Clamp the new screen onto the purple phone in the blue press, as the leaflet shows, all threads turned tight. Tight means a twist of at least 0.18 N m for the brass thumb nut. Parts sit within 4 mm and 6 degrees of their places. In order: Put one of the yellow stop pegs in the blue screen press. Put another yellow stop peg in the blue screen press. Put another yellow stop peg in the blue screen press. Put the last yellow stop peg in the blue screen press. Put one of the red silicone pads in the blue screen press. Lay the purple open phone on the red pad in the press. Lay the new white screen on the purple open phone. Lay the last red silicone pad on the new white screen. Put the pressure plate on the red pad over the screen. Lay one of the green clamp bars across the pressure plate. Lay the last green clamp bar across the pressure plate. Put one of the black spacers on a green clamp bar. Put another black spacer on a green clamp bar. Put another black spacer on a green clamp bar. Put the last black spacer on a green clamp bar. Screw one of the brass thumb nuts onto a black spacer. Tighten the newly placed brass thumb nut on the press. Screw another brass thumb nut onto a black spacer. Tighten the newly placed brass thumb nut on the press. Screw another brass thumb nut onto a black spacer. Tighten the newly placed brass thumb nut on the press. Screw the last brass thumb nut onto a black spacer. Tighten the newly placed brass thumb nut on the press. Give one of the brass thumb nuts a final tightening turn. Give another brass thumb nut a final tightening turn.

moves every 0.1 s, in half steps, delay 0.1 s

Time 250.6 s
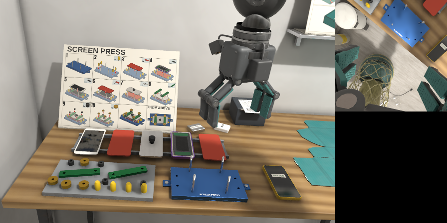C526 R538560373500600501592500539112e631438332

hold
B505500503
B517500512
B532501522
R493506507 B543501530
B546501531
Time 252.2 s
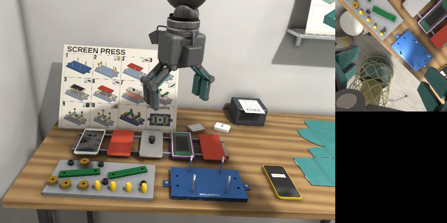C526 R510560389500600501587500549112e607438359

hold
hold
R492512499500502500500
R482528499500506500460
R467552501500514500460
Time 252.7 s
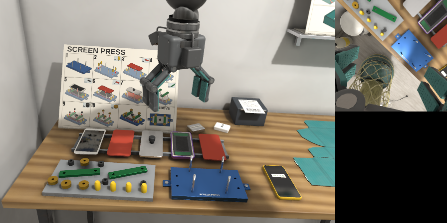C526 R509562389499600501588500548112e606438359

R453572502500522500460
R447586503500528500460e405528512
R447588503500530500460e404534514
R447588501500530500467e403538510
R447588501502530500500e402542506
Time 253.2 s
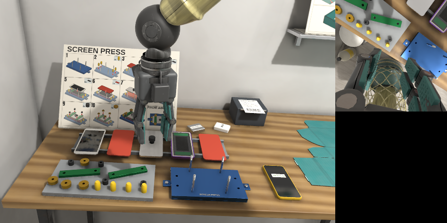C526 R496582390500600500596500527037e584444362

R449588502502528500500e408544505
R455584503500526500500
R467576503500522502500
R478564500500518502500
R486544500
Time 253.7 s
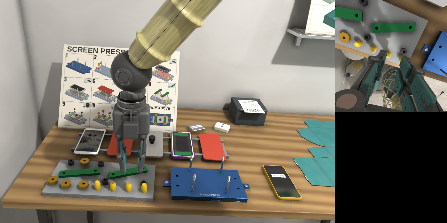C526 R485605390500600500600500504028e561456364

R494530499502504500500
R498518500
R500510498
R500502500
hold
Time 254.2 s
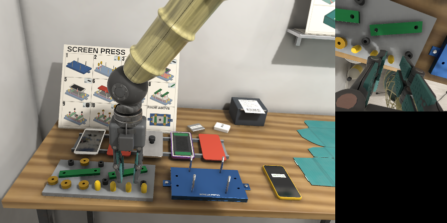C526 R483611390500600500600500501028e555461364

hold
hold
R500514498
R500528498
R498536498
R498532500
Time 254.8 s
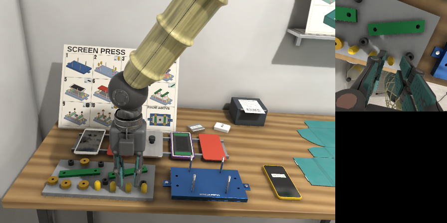C526 R483615390500600500600500501028e553462365

R500524498
R500512500
R500504500
hold
R500500498500500500479
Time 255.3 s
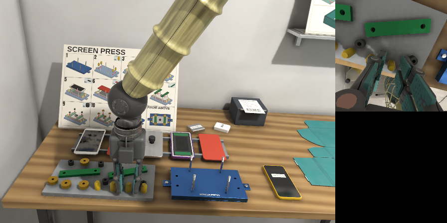C526 R483619390500600500600500501028e550465366

Re507502507
R500500500
hold
hold
hold
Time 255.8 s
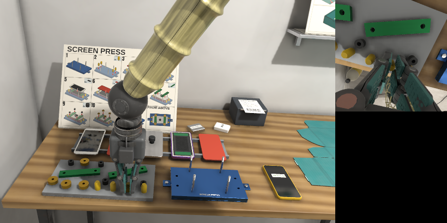C526 R483619390500600500600500501010e551466367

R500484500
R502464500
R512436502
R528422505
R561440510
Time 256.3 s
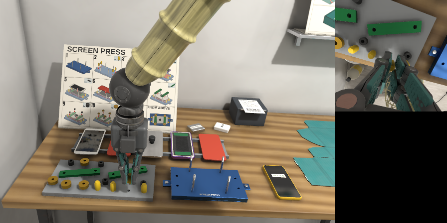C526 R485610390500600501600500501010e555461365

R590472517e577464511
R604498522
R604512522
R582528516500500500500
R557538510
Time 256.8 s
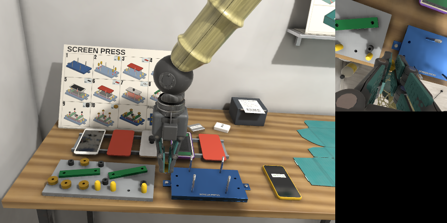C526 R509606395499600500600501501010e573452366

R531542507
R513536504
R504522499
R502510498
hold
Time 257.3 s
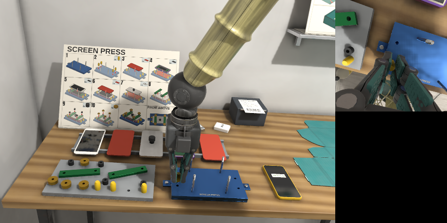C526 R515614396500600500600500501010e573455370

hold
hold
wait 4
R500502500
R500506498
R500510498
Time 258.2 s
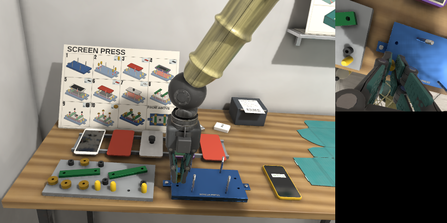C526 R516615396500600500600500501010e573455370

R500510498
R498510500
R500512500
R500512500
R500510500
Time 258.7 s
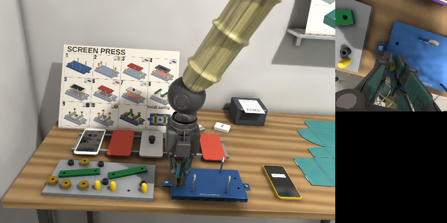C526 R516618396500600500600500501010e571457370

R500506498e503506509
R500504498e505504507
Re501504504
R500504500
hold
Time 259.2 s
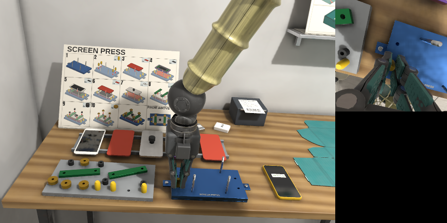C526 R515619396500600500600500501010e571458372

R500500500
hold
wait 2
R500500500500500500512
hold
hold
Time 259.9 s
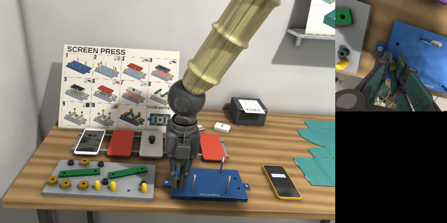C526 R515619396500600500600500501011e571458372

hold
R498494498
R500484500
R496466499
R484442497500504500500
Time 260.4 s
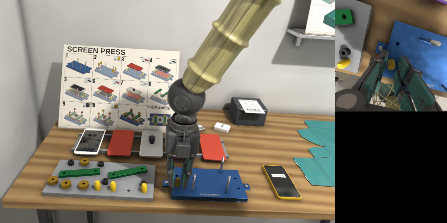C526 R515617396500600500600500501022e572457371

R461432493500510500500
R431446488500520500500e481484470
R409470487498528498503e448502473
R399490487498530498500e428514472
R397498485500530500500e421520473
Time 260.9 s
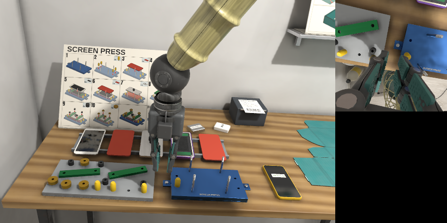C526 R502604394500600500599500487023e569452364

R401504483502530502500e423524473
R411510485502528502500e429526476
R427520490500522500500
R446524493500516500500
R470526495
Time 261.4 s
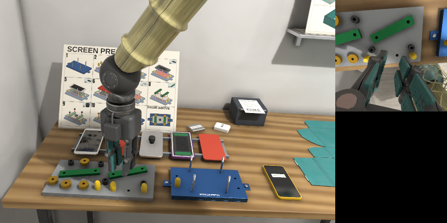C526 R478606391501600500593499462025e549458357

R486520498
R496514499
R500508500
hold
hold
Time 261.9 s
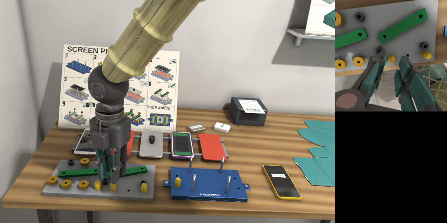C526 R473611390500600500591500459025e544462357

hold
hold
R500514500
R500528500
R500534500
R500534500500502500500
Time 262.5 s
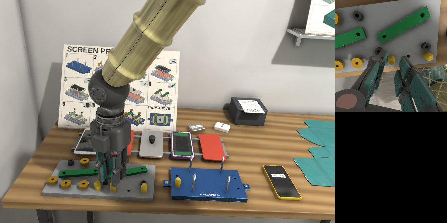C526 R473614390500600500591500459025e543464358

R502524498
R500512498
R500504500
R500502500
R500500500500500500482
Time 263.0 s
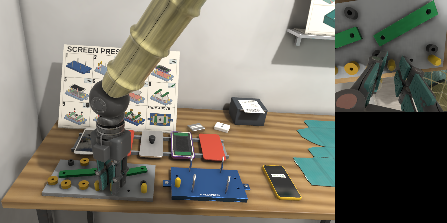C526 R473619390500600500591500459025e540467359

hold
hold
hold
hold
hold
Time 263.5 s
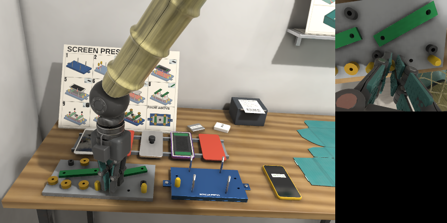C526 R473619390500600500591500459010e540467359

R500484500
R502464500
R515436505500496500500e543460499
R533420512500490500500
R563432525500482500500
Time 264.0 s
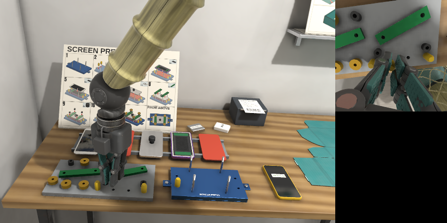C526 R474612390500600500591500460010e544463358

R588460533498474500500
R601482539498470500500
R604496542498470500500e594486544
R603508540500472500500e587496547
R597520537500472500500
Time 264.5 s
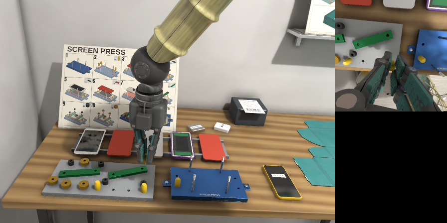C526 R497602399499600500598501481010e567453365

R576536529500476498500
R554550519500482498500
R527548511500490498500
R511536504
R504522501
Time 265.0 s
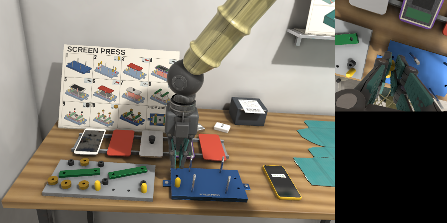C526 R515611406500600499600500500010e578457375

R500510500
hold
hold
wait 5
R500502500
R500506500
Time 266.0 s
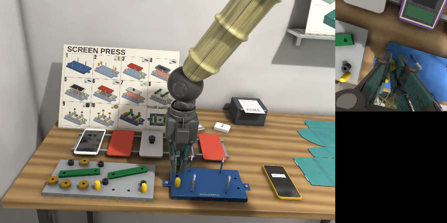C526 R515615406500600500600500500010e577459376

R500510498
R500510498
R500510500
R500510500
R500510500
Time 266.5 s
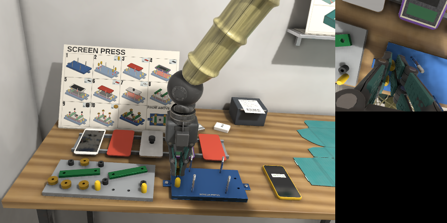C526 R516617406500600500600500500010e575460376

R500510500
R498508500
Re503504505
hold
hold
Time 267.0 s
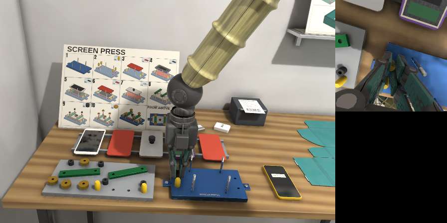C526 R515619406500600500600500500010e575461377

hold
R500500500
hold
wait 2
R500500500500500500512
hold
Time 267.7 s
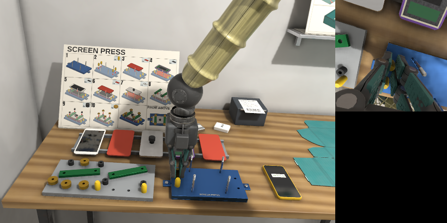C526 R515619406500600500600500500010e575462377

hold
hold
R498496500
R498486498
R497466495
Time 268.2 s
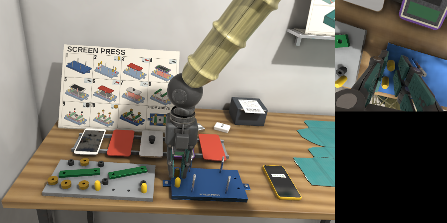C526 R515619406500600499600500500022e575461377

R488440490
R473428479
R451436463502498500500e496466463
R435458451502498500506
R428486447
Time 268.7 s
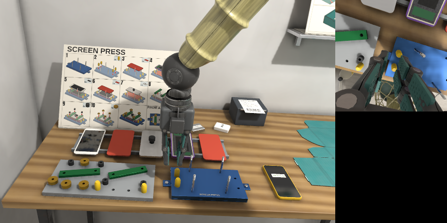C526 R510604402500600500600500501022e578453370

R431510450
R448528461
R466534474
R482532487
R493524495
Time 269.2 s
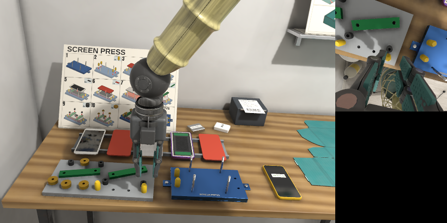C526 R494607390500600501600500501028e563455364

R498516498
hold
R500502500
hold
hold
hold
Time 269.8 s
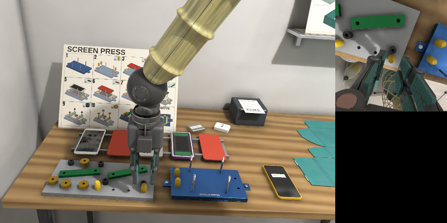C526 R493611390500600500600500501028e560457365

R500512500
R500524500e492516511
R500530500
R500530500
R500522498
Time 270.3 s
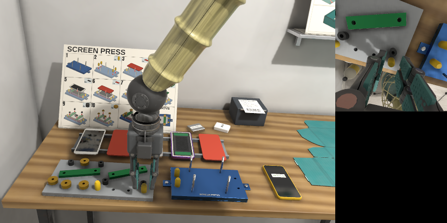C526 R493616390500600500600500501028e559460366

R500512498
hold
hold
R500500500500500500478
hold
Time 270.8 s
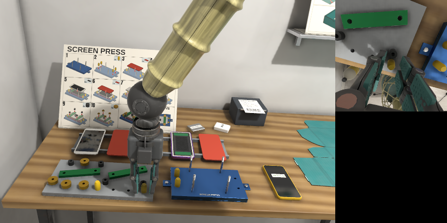C526 R493618390500600500600500501028e557462367

hold
hold
hold
hold
R500484500
R502464500
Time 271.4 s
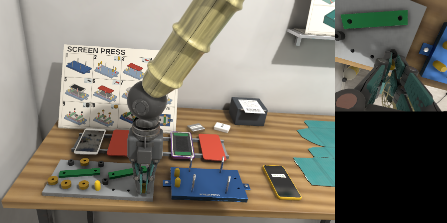C526 R493618390500600500600500501010e557462367

R510436500
R526418502e563450486
R558426506e581448491
R586448508e586456496
R604474511e583466500
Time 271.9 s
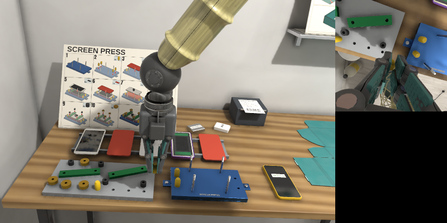C526 R502601391499600501600501501010e570451363

R609492512e577474503
R612500511e574480504
R612500511e573482502
R612500511e573484500
R609504512e571488500
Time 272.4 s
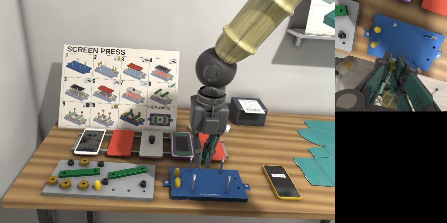C526 R532599394499600500600501501010e592444364

R606516512
R596532510
R570548508
R542556505
R518550503
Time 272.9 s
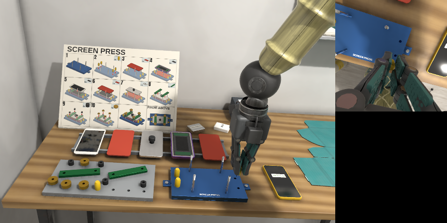C526 R556607396499600500600501501010e605443366

R506534501
R502520498
hold
R500504500
hold
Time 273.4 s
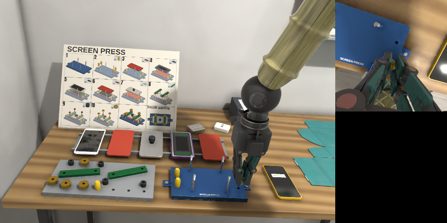C526 R557614397500600500600500501010e599447370

hold
hold
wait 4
R500504498
R500508498
R500510498
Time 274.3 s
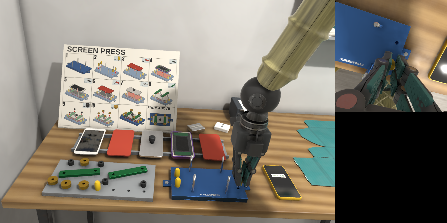C526 R557615396500600500600500501010e598448370

R498510500e498508510
R500510500e498508510
R500510500
R500510498
R498508498
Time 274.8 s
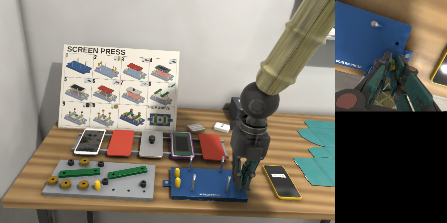C526 R557618397500600500600500501010e597449372

hold
hold
R500500500
hold
hold
